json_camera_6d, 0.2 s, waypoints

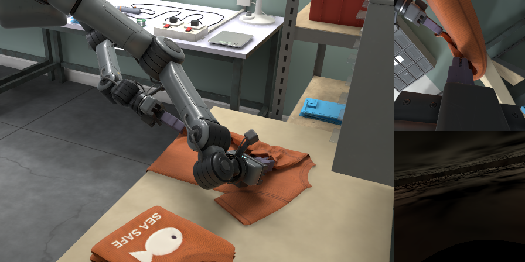R 177 85 1095, 68 -1 73, -68 -37 63, 3. L -47 -11 1258, 81 50 -31, 16 32 93, 2. Base. Camera 1366, 4 -88 -47
{"right": {"position": [0.177, 0.085, 1.095], "rotation": [-0.267, 0.928, 0.261, -0.682, -0.373, 0.629], "gripper": 0.003}, "left": {"position": [-0.047, -0.011, 1.258], "rotation": [-0.565, 0.806, -0.176, 0.162, 0.317, 0.934], "gripper": 0.002}, "base": [0.000, 0.000, 0.000]}

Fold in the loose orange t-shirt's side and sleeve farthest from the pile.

{"right": {"position": [0.177, 0.085, 1.095], "rotation": [-0.267, 0.927, 0.262, -0.681, -0.374, 0.630], "gripper": 0.001}, "left": {"position": [-0.047, -0.011, 1.258], "rotation": [-0.565, 0.806, -0.176, 0.162, 0.317, 0.934], "gripper": 0.008}, "base": [0.000, 0.000, 0.000]}
